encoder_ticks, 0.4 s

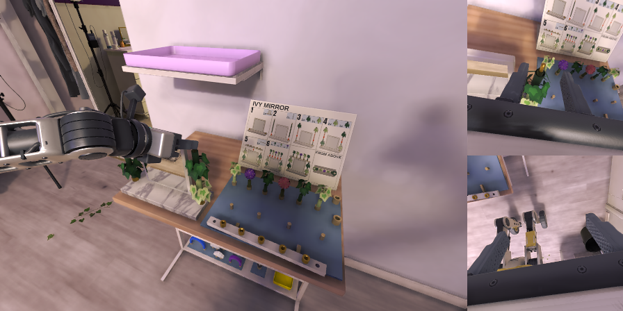R joints 140 56 -109 96 -61 110 -140, 387 -300 413, 0 0 -100, 0 -100 0, 110. L joints 91 90 -92 136 43 -45 -119, 461 291 269, 85 -16 -50, -15 -99 7, 46. Torso joints 346. Base. Head 21 35. Camera 122 32 516, 77 29 -57, 36 -93 0
3636,2688,809,3136,1358,3303,457,110,3081,3068,1000,3598,2538,1540,690,46,346,0,0,2048,2287,2446

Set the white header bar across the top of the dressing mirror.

3636,2688,810,3136,1357,3303,457,110,3215,2901,1015,3634,2658,1226,931,46,346,0,0,2048,2286,2446
